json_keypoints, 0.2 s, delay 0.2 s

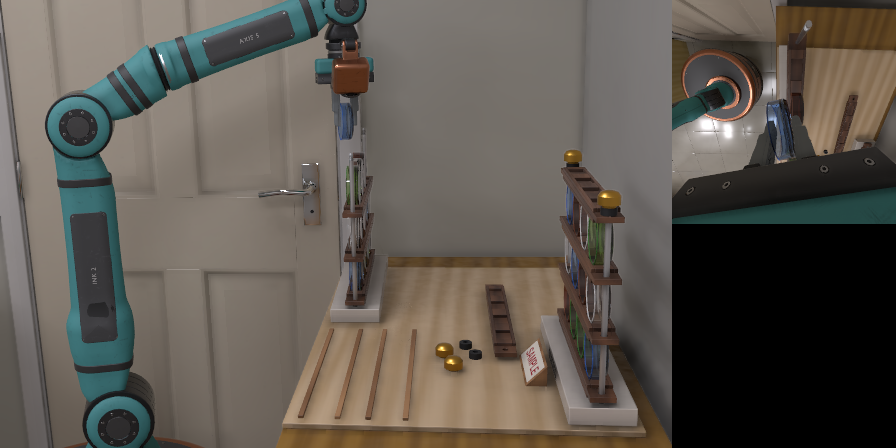R 487 243 354, 0 -1 -100, 89 45 0, 22. Camera 1047 -1423 560, -32 92 -23, 95 33 -3
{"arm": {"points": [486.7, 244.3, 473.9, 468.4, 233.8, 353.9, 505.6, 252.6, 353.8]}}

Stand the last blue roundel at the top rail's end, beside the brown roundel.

{"arm": {"points": [498.8, 313.5, 405.0, 489.1, 311.2, 285.0, 508.6, 315.9, 285.0]}}
